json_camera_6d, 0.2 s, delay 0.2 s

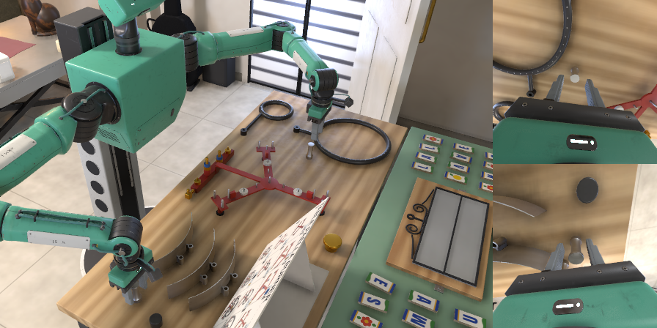R -281 327 1149, -3 78 62, -47 53 -70, 44. L 250 -110 1590, -2 79 61, -47 53 -70, 44. Base. Camera 1006, 3 -78 -62
{"right": {"position": [-0.281, 0.327, 1.149], "rotation": [0.880, 0.318, -0.353, -0.474, 0.535, -0.700], "gripper": 0.044}, "left": {"position": [0.250, -0.110, 1.590], "rotation": [0.881, 0.303, -0.364, -0.473, 0.534, -0.701], "gripper": 0.044}, "base": [0.000, 0.000, 0.000]}

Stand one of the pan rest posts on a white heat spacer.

{"right": {"position": [-0.281, 0.339, 1.157], "rotation": [0.880, 0.316, -0.355, -0.474, 0.534, -0.700], "gripper": 0.044}, "left": {"position": [0.239, -0.100, 1.615], "rotation": [0.881, 0.309, -0.358, -0.473, 0.533, -0.702], "gripper": 0.044}, "base": [0.000, 0.000, 0.000]}
